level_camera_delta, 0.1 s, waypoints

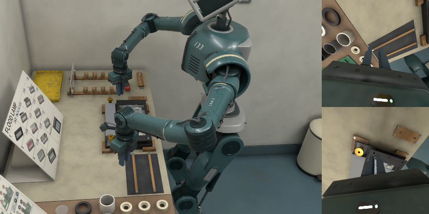R -134 1022 1499, 0 100 0, 77 0 63, 8. L -73 985 990, -1 100 0, 57 0 82, 19. Base. Camera 1124, 4 59 81, 100 -7 0

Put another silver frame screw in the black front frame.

R499512497499502501492 L500500501 B499500500
